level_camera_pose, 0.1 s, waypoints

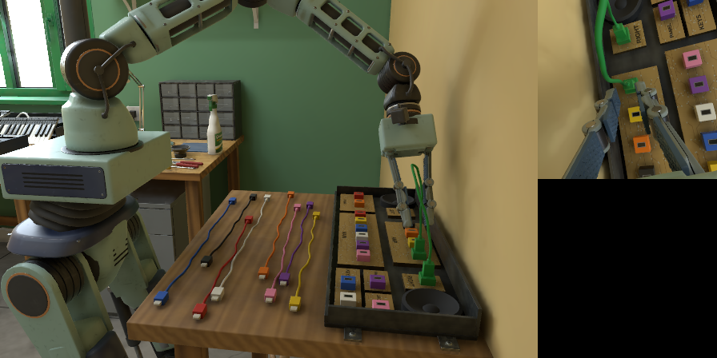R 266 297 747, 4 86 -51, -99 11 11, 24. Base. Camera 384, 0 29 96, 100 1 0
R566574437504586449401511511024 B500500500

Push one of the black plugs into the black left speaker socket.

R556569439528583452405529494025 B499500500
